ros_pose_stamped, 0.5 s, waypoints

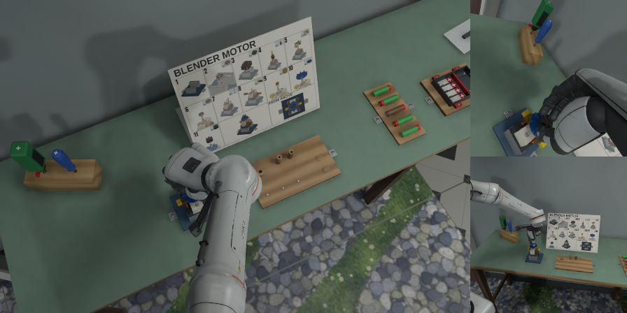R 646 -44 947, 2 -3 -100, 73 68 0, 18, tips 22 47 176, 34 86 177, 9 87 177, -14 61 80, -31 60 73. Base. Camera 302 -98 1928, 39 -7 -92, -17 -99 0
pose: {position: {x: 0.6459, y: -0.0443, z: 0.9474}, orientation: {x: 0.399, y: 0.917, z: -0.009, w: 0.015}}
gripper: {position: 0.0185}
thumb: {thumb_x: 0.0217, thumb_y: 0.0466, thumb_z: 0.1758}
index: {index_x: 0.0335, index_y: 0.0856, index_z: 0.1773}
middle: {middle_x: 0.0085, middle_y: 0.0871, middle_z: 0.1769}
ring: {ring_x: -0.0141, ring_y: 0.0609, ring_z: 0.0799}
little: {little_x: -0.0310, little_y: 0.0595, little_z: 0.0725}
base: {forward: 0.0000, left: 0.0000, turn_left: 0.000}

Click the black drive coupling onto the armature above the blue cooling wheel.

pose: {position: {x: 0.6454, y: -0.0441, z: 0.9421}, orientation: {x: 0.398, y: 0.917, z: -0.010, w: 0.011}}
gripper: {position: 0.0037}
thumb: {thumb_x: 0.0254, thumb_y: 0.0811, thumb_z: 0.1618}
index: {index_x: 0.0305, index_y: 0.0686, index_z: 0.1714}
middle: {middle_x: 0.0075, middle_y: 0.0706, middle_z: 0.1698}
ring: {ring_x: -0.0144, ring_y: 0.0604, ring_z: 0.0793}
little: {little_x: -0.0304, little_y: 0.0595, little_z: 0.0728}
